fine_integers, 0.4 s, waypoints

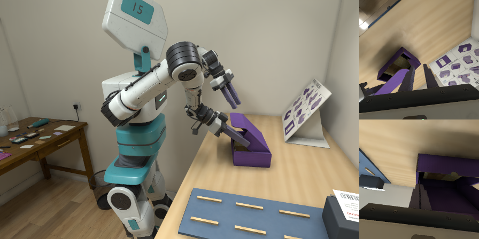R 512 -97 105, 82 -2 -58, 5 100 4, 2. L 488 128 202, 51 -1 -86, 52 80 29, 30. Base. Camera 383 -880 498, -17 92 -35, 99 16 -4
51212,-9750,10494,722,21872,114,196,48820,12834,20177,8255,24905,2104,2997,0,0,0

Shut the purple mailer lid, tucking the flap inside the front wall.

51226,-9746,10533,742,21819,112,21,48899,9697,20566,12344,24246,2497,3297,-1,-5,1
